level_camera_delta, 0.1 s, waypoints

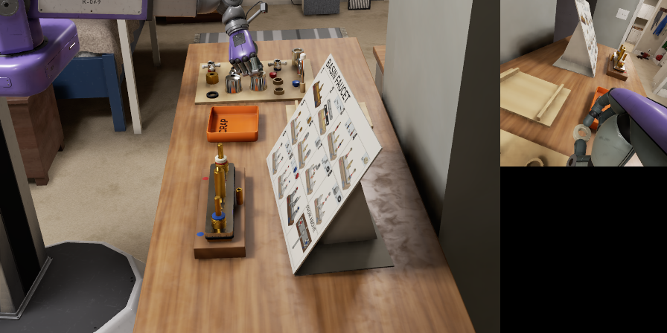R 1 742 1655, 38 92 -4, -6 -1 -100, 6, tips 17 27 105, 19 63 105, 7 33 78, -8 30 71, -17 31 63. Camera 824, -2 53 85, 100 4 0

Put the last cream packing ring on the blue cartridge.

R485488395502503501496t499502498i501495497m500500498r500500497l501500500
